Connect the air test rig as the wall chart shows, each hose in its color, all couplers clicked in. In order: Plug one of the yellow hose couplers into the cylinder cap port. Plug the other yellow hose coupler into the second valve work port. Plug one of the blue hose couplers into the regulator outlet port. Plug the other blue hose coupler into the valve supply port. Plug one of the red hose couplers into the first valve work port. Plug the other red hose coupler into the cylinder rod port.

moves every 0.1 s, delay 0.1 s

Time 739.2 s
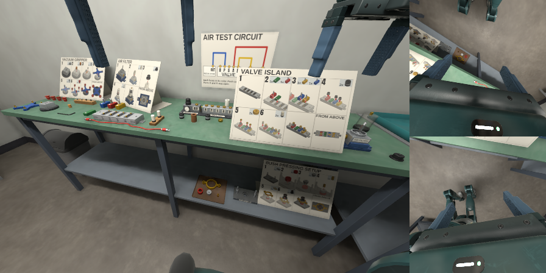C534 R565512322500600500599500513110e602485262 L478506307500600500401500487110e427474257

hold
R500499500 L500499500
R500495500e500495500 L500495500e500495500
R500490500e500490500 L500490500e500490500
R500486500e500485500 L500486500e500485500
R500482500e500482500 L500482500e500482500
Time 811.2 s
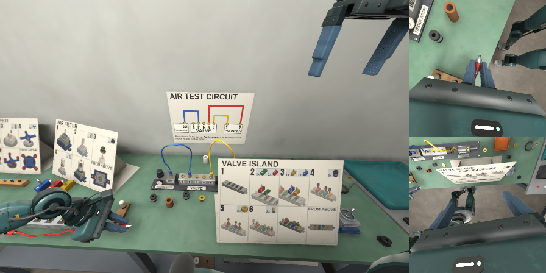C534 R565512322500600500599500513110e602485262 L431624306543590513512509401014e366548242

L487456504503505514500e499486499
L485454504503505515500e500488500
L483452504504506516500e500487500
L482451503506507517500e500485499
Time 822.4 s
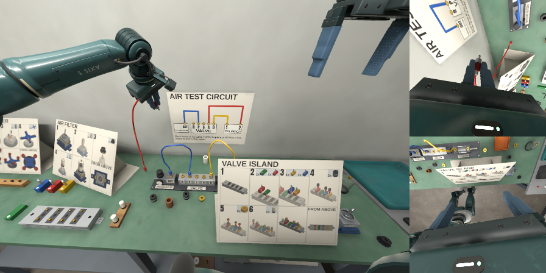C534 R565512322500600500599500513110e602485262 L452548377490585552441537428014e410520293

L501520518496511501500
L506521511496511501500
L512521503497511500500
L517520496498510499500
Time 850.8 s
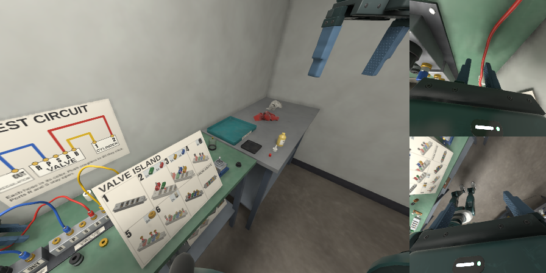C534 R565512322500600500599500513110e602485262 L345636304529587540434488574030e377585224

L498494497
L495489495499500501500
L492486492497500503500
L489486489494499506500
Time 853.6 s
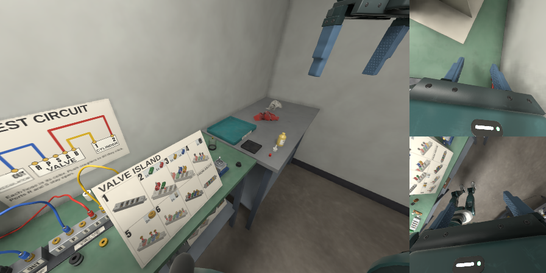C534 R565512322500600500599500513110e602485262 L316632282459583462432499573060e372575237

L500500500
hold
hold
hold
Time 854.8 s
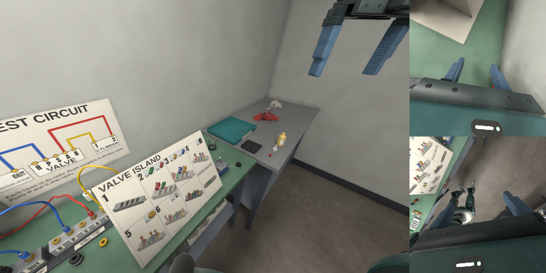C534 R565512322500600500599500513110e602485262 L316632282459582462432500573060e372575237

hold
hold
hold
hold
hold
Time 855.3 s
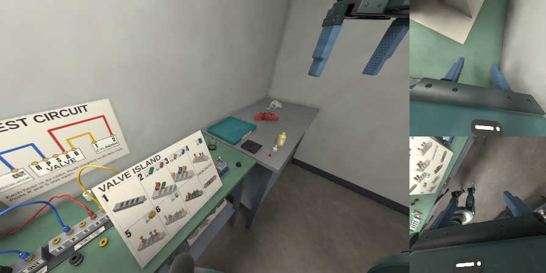C534 R565512322500600500599500513110e602485262 L316632282459582462432500573060e372575237

hold
hold
hold
hold
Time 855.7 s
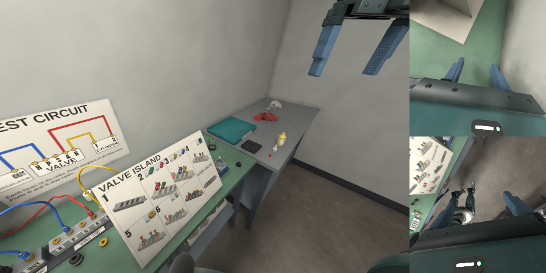C534 R565512322500600500599500513110e602485262 L316632282459582462432500573060e372575237

hold
hold
hold
hold
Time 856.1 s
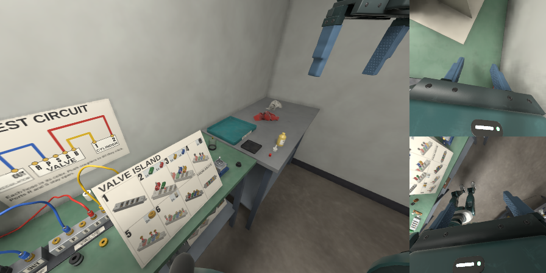C534 R565512322500600500599500513110e602485262 L316632282459582462432500573060e372575237

hold
hold
hold
hold
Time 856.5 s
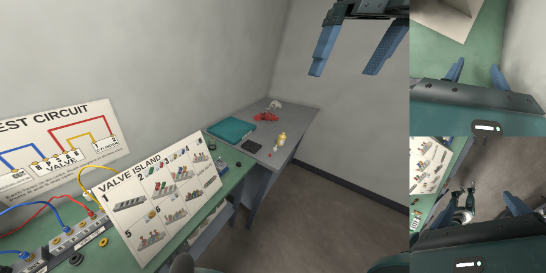C534 R565512322500600500599500513110e602485262 L316632282459582462432500573060e372575237

hold
hold
hold
hold
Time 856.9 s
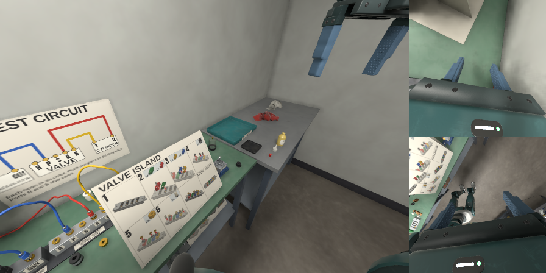C534 R565512322500600500599500513110e602485262 L316632282459582462432500573060e372575237

hold
hold
L500500500500500500464
hold
hold
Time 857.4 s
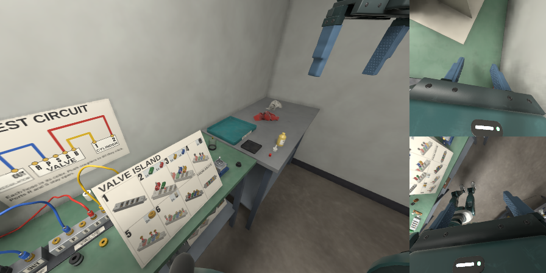C534 R565512322500600500599500513110e602485262 L316632282459582462432500573056e372575237

hold
hold
hold
hold
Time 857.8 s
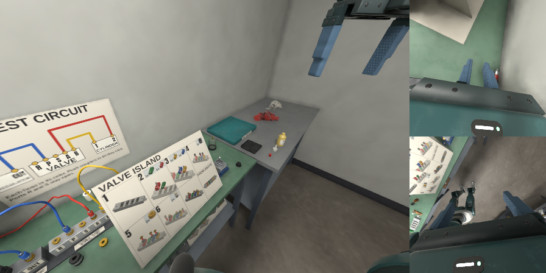C534 R565512322500600500599500513110e602485262 L316632282459582462432500573024e372575237

hold
L501500502503500499506
L503500506506501499500
L506499511510502498500
L510500517514503496500
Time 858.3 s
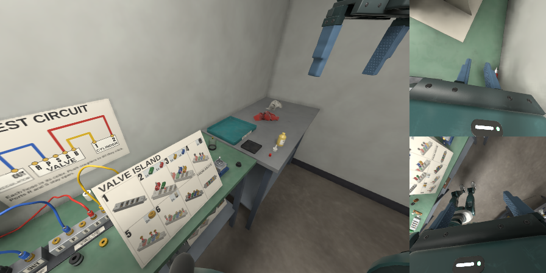C534 R565512322500600500599500513110e602485262 L318633284459585467433496574030e371574234

L514500524519504494500
L517500528523504493500
L518500528525504493500
L516499525526503493500
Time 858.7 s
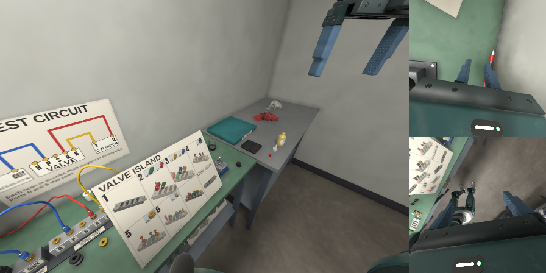C534 R565512322500600500599500513110e602485262 L324633295466594498436479574030e370572225

L513498521526502494500
L510497517527501494500
L508497513527501494500
L505497510525500495500
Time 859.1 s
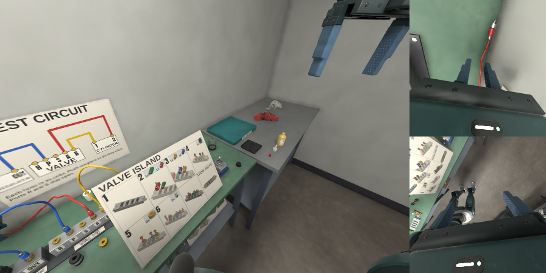C534 R565512322500600500599500513110e602485262 L330632304475590537435457563030e372573213

L504498508521500497500
L504498506517500498500
L504499505512500498500
L503500503507500499500
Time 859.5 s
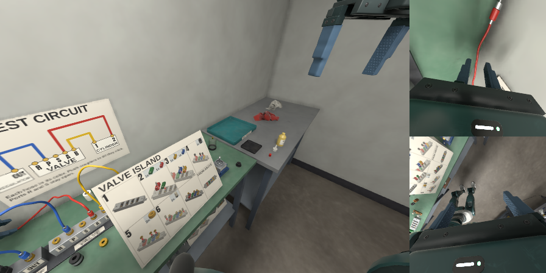C534 R565512322500600500599500513110e602485262 L332631307479576562433443547030e378581206

L501500502
hold
L500500500500500500500
hold
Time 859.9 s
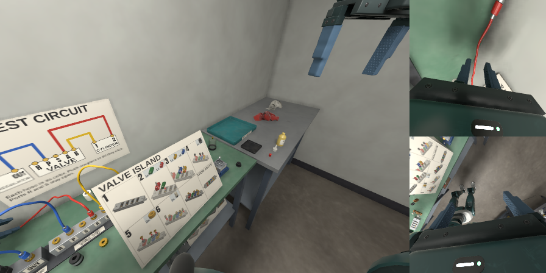C534 R565512322500600500599500513110e602485262 L332631308480573565432442545030e378582206

hold
L499503501500500500491
L498507502
L496511505
L494515508
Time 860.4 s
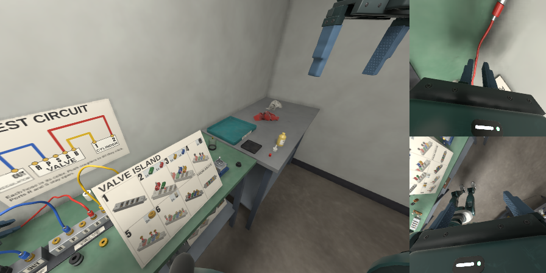C534 R565512322500600500599500513110e602485262 L332633309480573565432442545021e378583207

L494516509
L495515508
L497510506
L499506504
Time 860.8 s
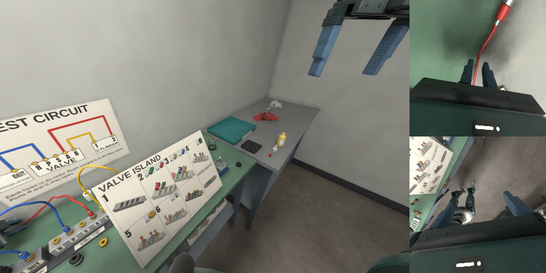C534 R565512322500600500599500513110e602485262 L329639312480573565432442545021e379586213

hold
hold
L500500500500500500479
hold
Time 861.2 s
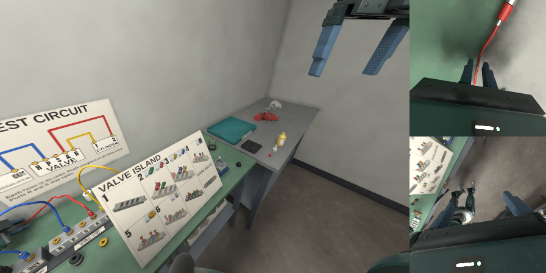C534 R565512322500600500599500513110e602485262 L329640313480573565432442545021e379586214

hold
hold
hold
hold
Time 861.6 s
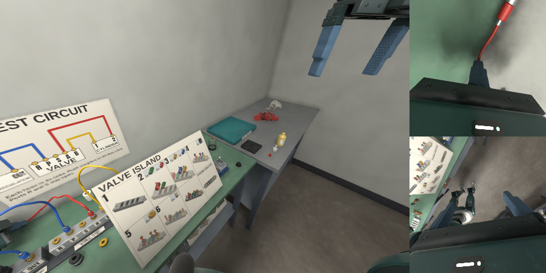C534 R565512322500600500599500513110e602485262 L329640313480573565432442545000e379586214

hold
hold
L500500500500500500520
hold
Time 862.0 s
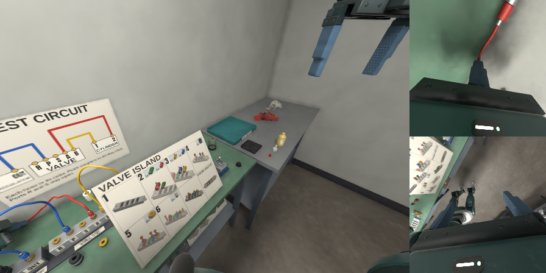C534 R565512322500600500599500513110e602485262 L329640313480573565432442545000e379586214

hold
hold
hold
hold
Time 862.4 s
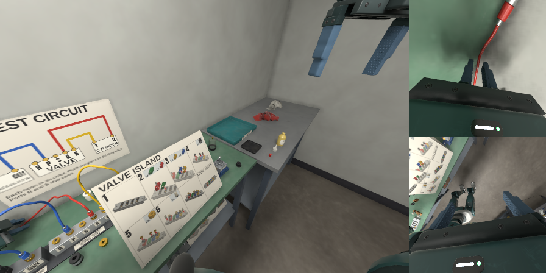C534 R565512322500600500599500513110e602485262 L329640313480573565432442545020e379586214

L502500502
L505499507
L506500510
L504503511
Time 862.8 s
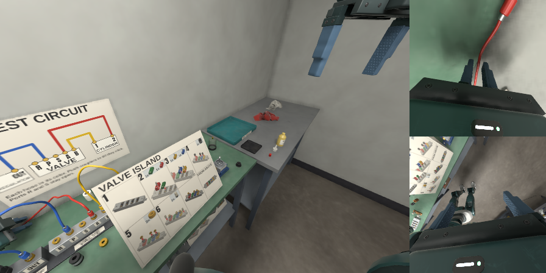C534 R565512322500600500599500513110e602485262 L331640316480573565432442545020e379587216

L502505509
L500505508
L500504505
hold
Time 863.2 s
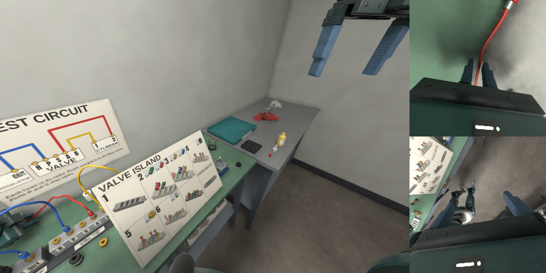C534 R565512322500600500599500513110e602485262 L331642319480573565432442545020e379588219

hold
L500500500500500500480
hold
hold
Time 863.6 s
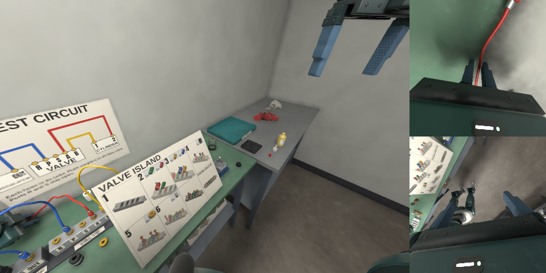C534 R565512322500600500599500513110e602485262 L331642319480573565432442545013e379589219

hold
hold
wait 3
L500500498498500499500
L501500497497501498500
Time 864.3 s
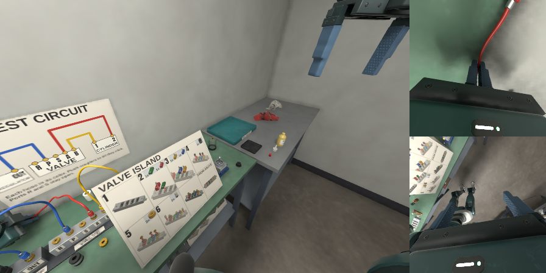C534 R565512322500600500599500513110e602485262 L331642319480573565432442545005e379589219

L502499495495502497500
L503500492492503496500
L503500489489504494500
L504500486487505492500
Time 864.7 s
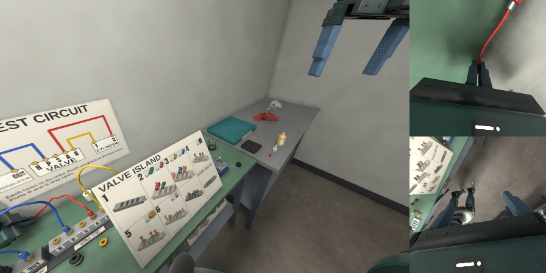C534 R565512322500600500599500513110e602485262 L332642316486581558431451553005e377585221

L504500486487506492500
L504501486487506492500
L505503486487505492500
L504504486487505492500
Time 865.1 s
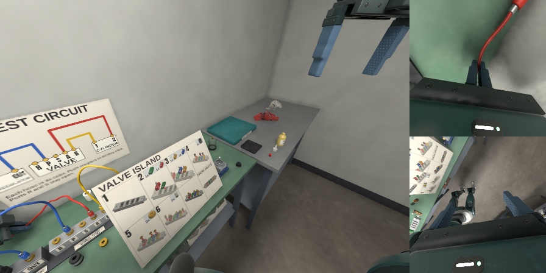C534 R565512322500600500599500513110e602485262 L334643310501591541431471567005e374580226

L504504486487505493500
L504504488488505493500
L503504490490504494500
L503503492492503496500
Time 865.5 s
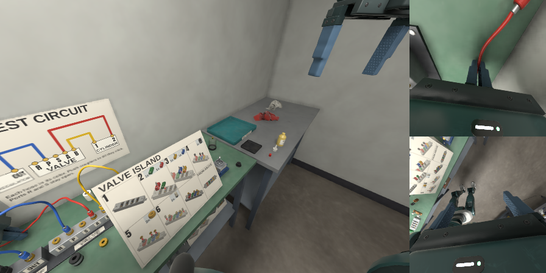C534 R565512322500600500599500513110e602485262 L335644304513596524434490574005e373579232

L502502494495502497500
L501501496497501498519
hold
hold
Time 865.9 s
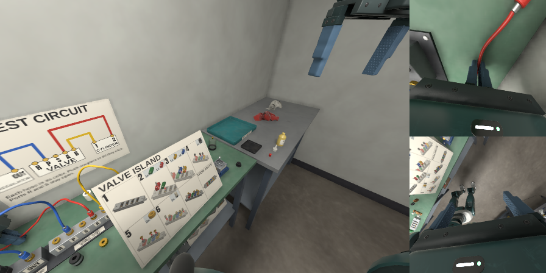C534 R565512322500600500599500513110e602485262 L336645302519597516436500577007e374579236

hold
hold
L499501499499501501500
L498501498498501502500
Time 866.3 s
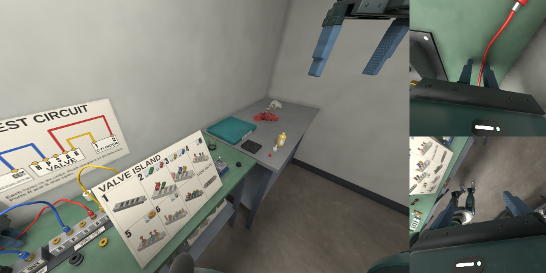C534 R565512322500600500599500513110e602485262 L336645302519597515436500577024e374579236

L496501496497501505500
L493500494495501507500
L491501491493501509500
L490501490491501511500
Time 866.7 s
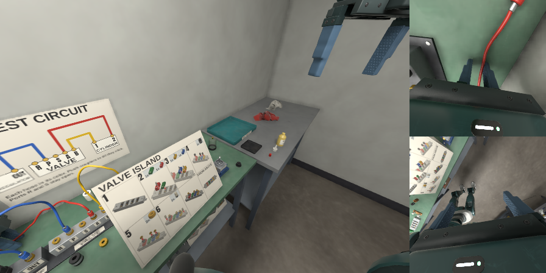C534 R565512322500600500599500513110e602485262 L334645300512599510437500578024e373578236

L488501489491502512500
L487500489491502512500
L487500488491502512500
L488499489491502511500
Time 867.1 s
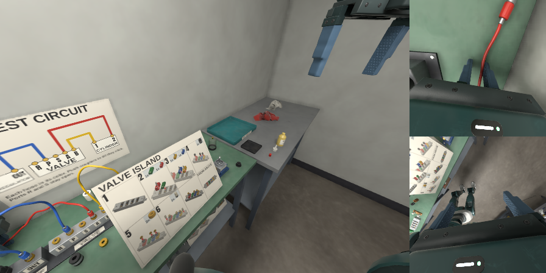C534 R565512322500600500599500513110e602485262 L329646295494600496439500579024e372576235

L489499490492502510500
L491499492494502508500
L494500494496501505500
L496500496498500503500
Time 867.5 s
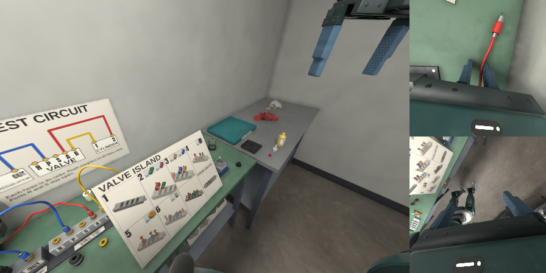C534 R565512322500600500599500513110e602485262 L324645291479597485442500581024e372575235

L498500498499500502500
hold
hold
hold
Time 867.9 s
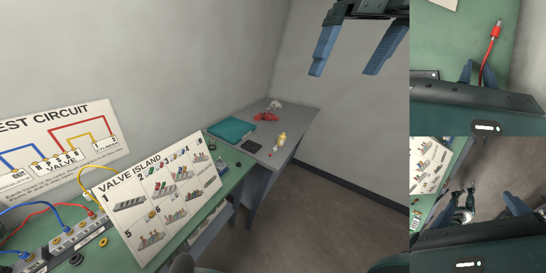C534 R565512322500600500599500513110e602485262 L323645289476596483442500581024e372575235

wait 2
L501500501e496491503
Le494485503
Le495486502
Le495487502
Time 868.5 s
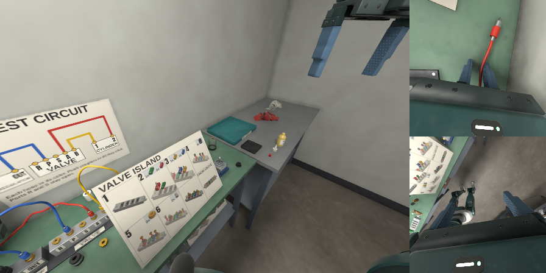C534 R565512322500600500599500513110e602485262 L323646290476595483442500581024e371572235

Le496488502
Le497489503
Le497488504
Le497489504
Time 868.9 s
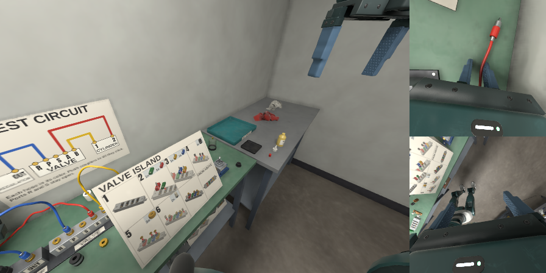C534 R565512322500600500599500513110e602485262 L323646290476596483442500581024e369567237

Le497491504
Le498492503
Le498491504
hold
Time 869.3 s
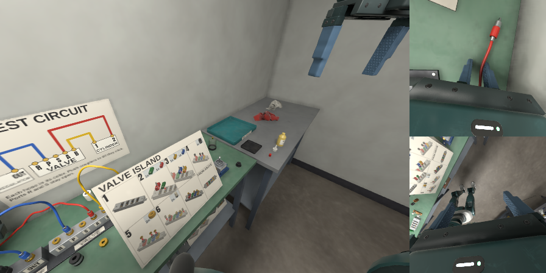C534 R565512322500600500599500513110e602485262 L323646290476596483442500581024e368562238

Le499493504
hold
hold
hold
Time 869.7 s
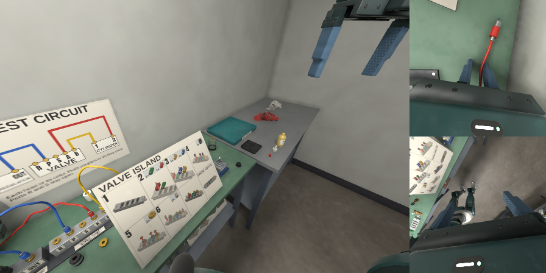C534 R565512322500600500599500513110e602485262 L323646290476596483442500581024e367559239

hold
L499499499499502500500
L498499498499504501500
L497500496499506503500
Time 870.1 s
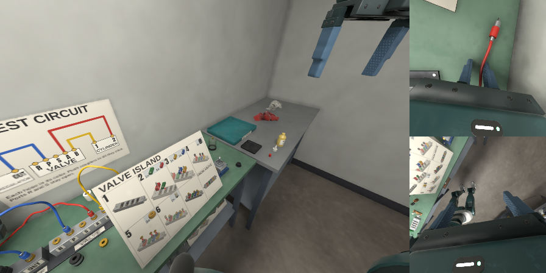C534 R565512322500600500599500513110e602485262 L323645289475595483444500583024e367559239

L495500494498509505500
L493499492497512506500
L492499491497514507500
L491499491497515508500
